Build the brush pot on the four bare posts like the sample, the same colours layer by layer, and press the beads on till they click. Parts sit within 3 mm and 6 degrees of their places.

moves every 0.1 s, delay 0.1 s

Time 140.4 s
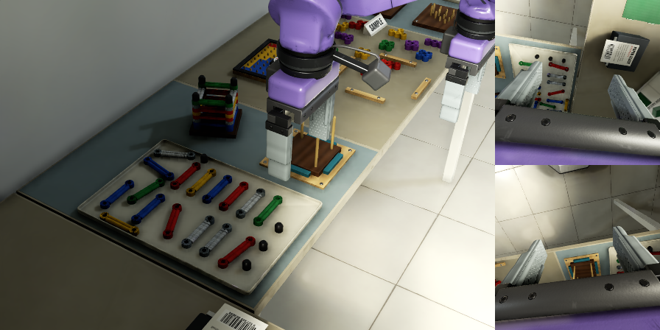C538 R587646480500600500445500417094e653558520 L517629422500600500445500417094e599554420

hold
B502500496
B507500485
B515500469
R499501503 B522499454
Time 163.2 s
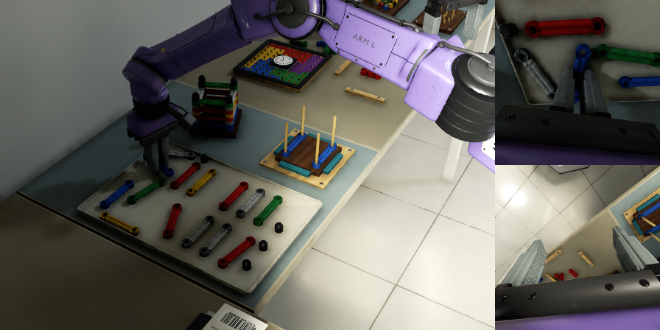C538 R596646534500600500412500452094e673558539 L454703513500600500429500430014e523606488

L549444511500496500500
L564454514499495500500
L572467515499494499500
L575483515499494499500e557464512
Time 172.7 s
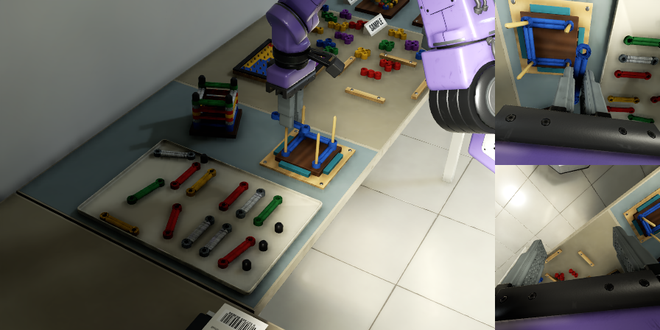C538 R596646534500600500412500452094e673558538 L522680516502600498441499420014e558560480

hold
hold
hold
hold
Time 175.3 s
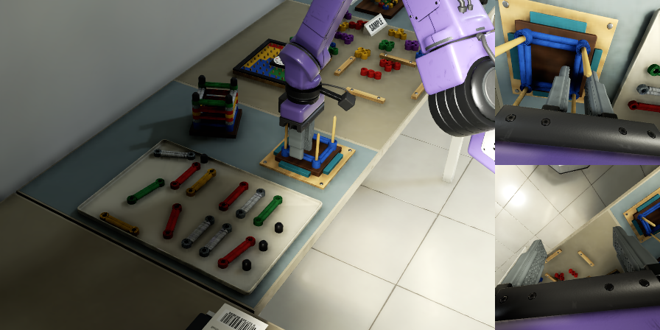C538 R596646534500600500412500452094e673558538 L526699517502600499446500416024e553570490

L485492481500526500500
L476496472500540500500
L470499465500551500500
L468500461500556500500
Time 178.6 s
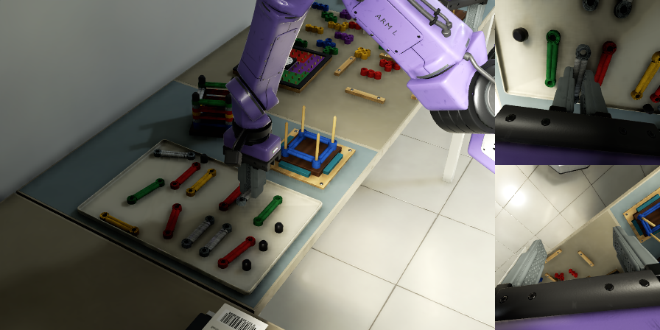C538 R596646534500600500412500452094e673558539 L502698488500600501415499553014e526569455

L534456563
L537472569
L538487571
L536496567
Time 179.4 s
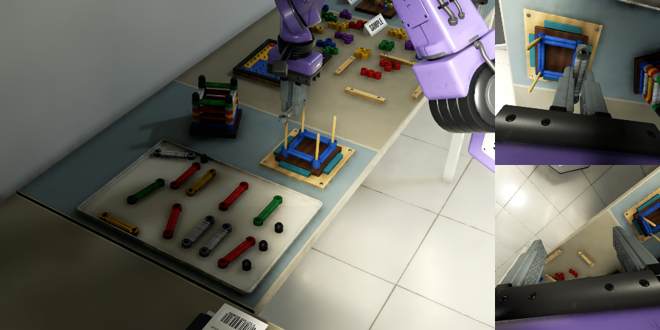C538 R596646534500600500412500452094e673558538 L522680526500600500415500553014e542564473

hold
hold
hold
L501502501
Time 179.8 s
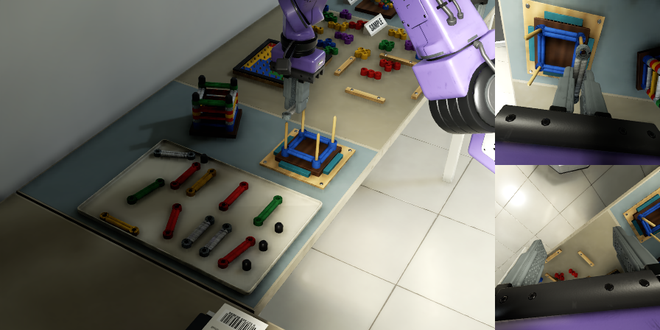C538 R596646534500600500412500452094e673558538 L524680529500600500415500553014e542564474

L501505501
L501508500
L500512500
L500515500
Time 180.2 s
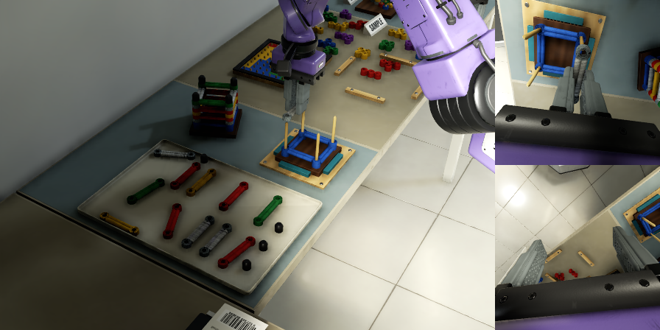C538 R596646534500600500412500452094e673558538 L524682529500600500415500553014e542565475

L500519500
L500524500
L500528500
L500528500
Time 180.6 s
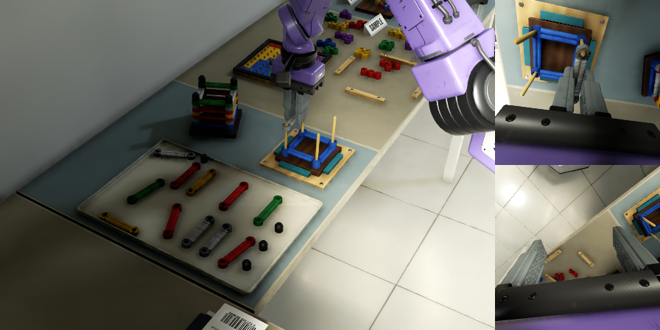C538 R596646534500600500412500452094e673558538 L524688529500600500415500553014e541568479

L500525500
L500518500
L500511500500500500510
L501505499
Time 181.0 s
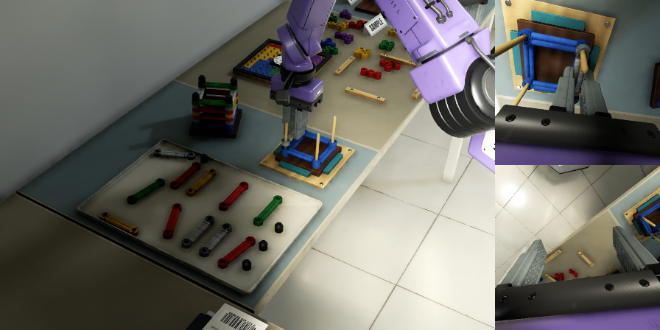C538 R596646534500600500412500452094e673558538 L524697529500600500415500553014e539574483

hold
hold
L500500500
hold
hold
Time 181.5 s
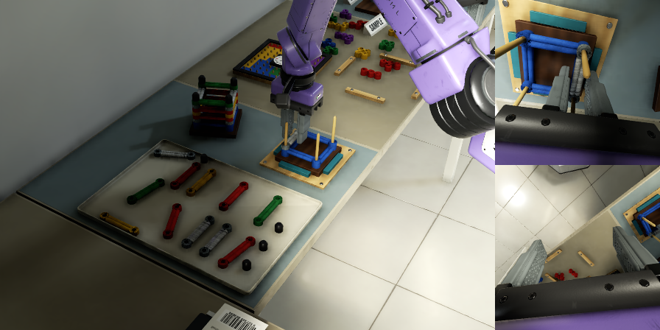C538 R596646534500600500412500452094e673558538 L524699529500600500415500553024e539574484

L500494500
L500486500
L500470500
L500457498
L496455492
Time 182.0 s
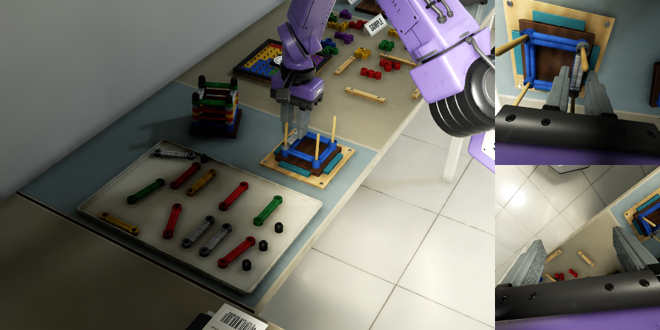C538 R596646534500600500412500452094e673558538 L524694529500600500416500554024e540572482

L490463481
L479478463
L469491448
L463498437
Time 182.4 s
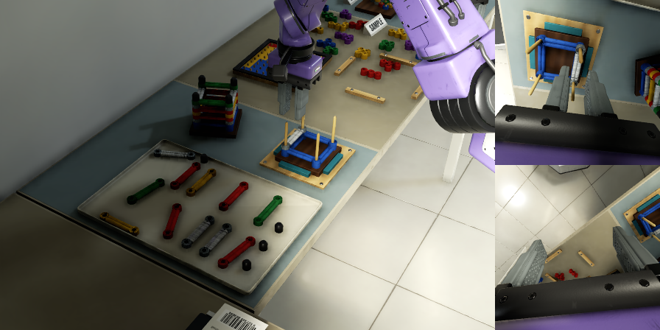C538 R596646534500600500412500452094e673558539 L521680523500600500415500553024e541563470

L462500433
L462501431
L462503431
L462512431
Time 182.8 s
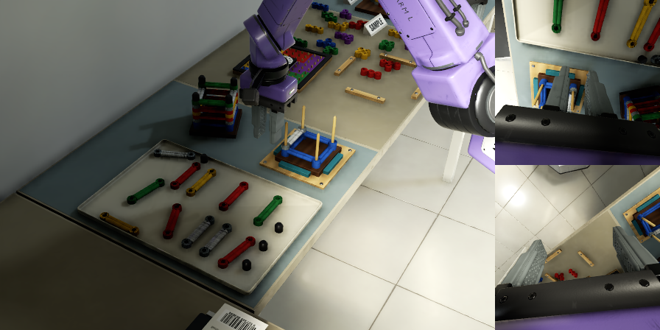C538 R596646534500600500412500452094e673558539 L507680500501600501415500553024e535561453

L461525431e484511473
L461540432e477519484
L463548436e472527486
L471541450
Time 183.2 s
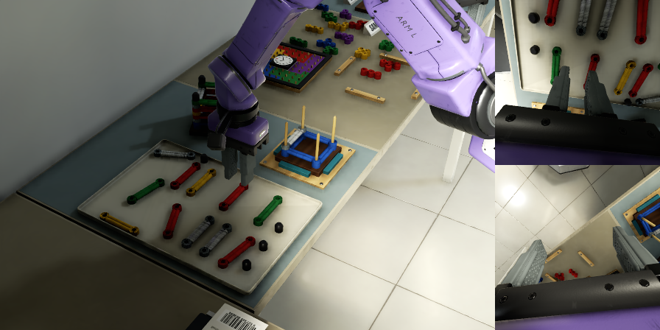C538 R596646534500600500412500452094e673558539 L494687476501600501416500553024e529565441

L481529466
L490514482
hold
hold
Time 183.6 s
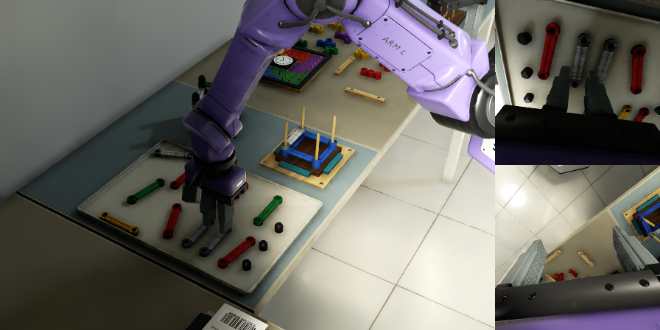C538 R596646534500600500412500452094e673558539 L486699462501600501416501554024e522573436

hold
hold
L498506499
L498512499
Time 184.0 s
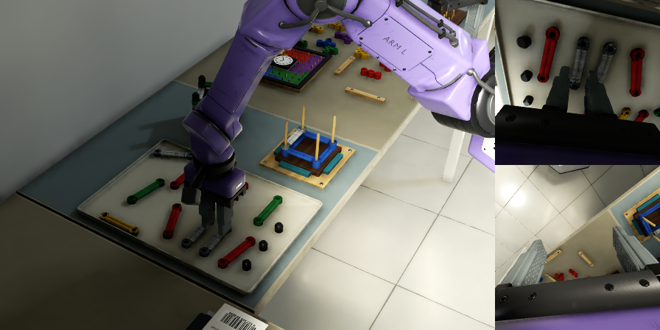C538 R596646534500600500412500452094e673558538 L486699461500600500415500553024e522573436

L498517499
L499518500
L499515500
L500510500
